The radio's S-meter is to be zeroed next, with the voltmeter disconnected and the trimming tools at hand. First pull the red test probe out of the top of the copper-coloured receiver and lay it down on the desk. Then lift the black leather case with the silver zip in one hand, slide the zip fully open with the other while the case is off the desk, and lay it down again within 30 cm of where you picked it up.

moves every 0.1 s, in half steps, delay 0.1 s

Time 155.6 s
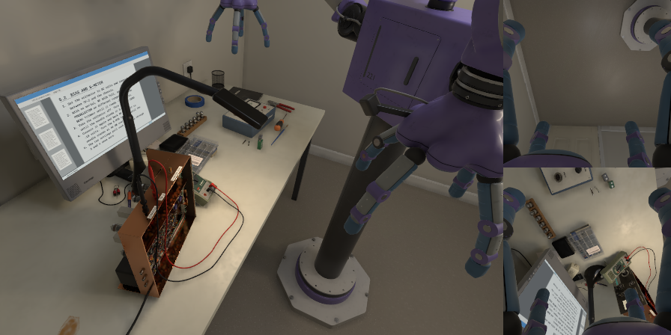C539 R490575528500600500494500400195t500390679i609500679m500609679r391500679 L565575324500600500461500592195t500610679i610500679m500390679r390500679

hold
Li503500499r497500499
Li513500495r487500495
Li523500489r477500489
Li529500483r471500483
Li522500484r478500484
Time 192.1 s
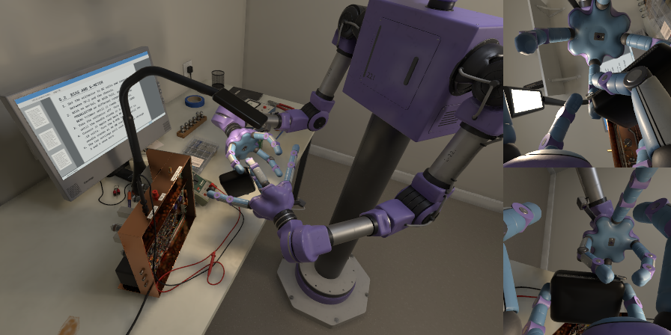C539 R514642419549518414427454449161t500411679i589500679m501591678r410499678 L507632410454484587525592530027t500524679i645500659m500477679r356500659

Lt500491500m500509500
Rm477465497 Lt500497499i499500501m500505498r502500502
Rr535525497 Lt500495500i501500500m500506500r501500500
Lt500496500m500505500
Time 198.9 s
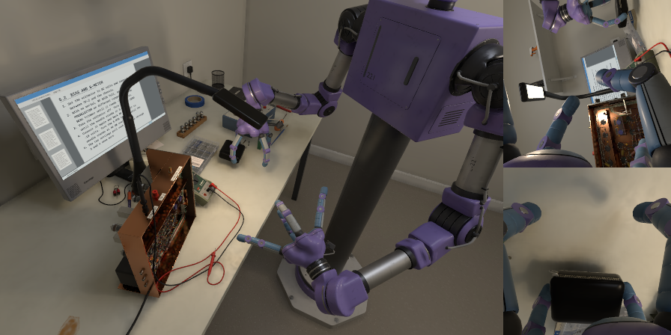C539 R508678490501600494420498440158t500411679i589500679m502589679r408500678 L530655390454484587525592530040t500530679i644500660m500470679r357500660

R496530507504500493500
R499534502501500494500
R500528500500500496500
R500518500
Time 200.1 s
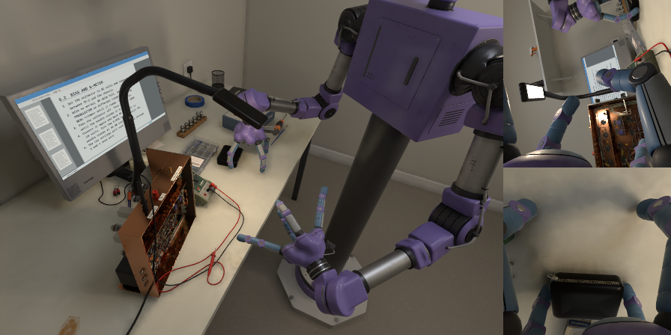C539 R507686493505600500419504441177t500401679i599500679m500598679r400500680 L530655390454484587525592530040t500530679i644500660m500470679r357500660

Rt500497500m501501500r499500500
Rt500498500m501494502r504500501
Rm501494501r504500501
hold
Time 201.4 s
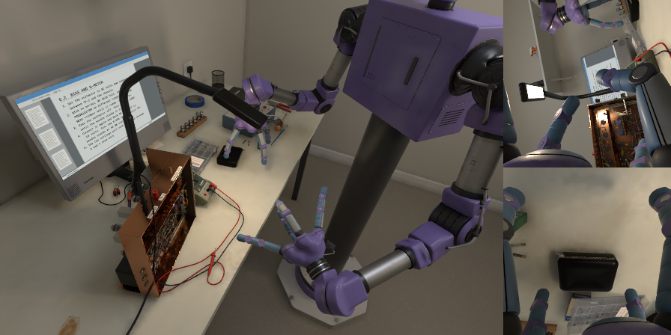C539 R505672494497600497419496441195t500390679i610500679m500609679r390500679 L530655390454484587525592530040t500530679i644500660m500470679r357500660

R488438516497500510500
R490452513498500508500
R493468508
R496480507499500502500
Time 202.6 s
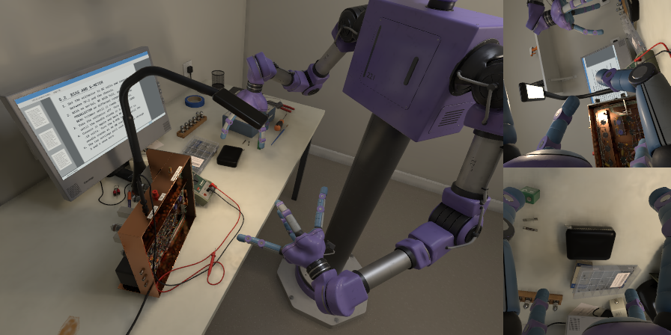C539 R502655498489599495420488441195t500390679i610500679m500610679r390500679 L530655390454484587525592530040t500530679i644500660m500470679r357500660

hold
hold
hold
hold
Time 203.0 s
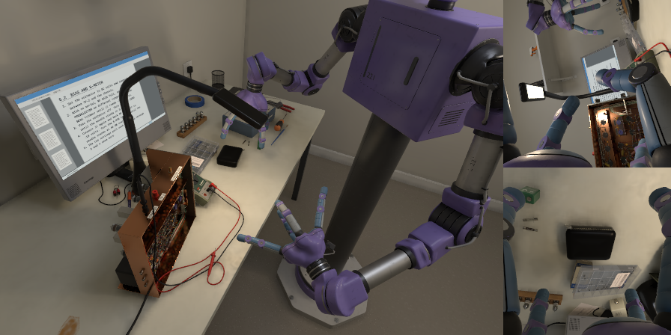C539 R502655498489599495420488441195t500390679i610500679m500610679r390500679 L530655390454484587525592530040t500530679i644500660m500470679r357500660

done
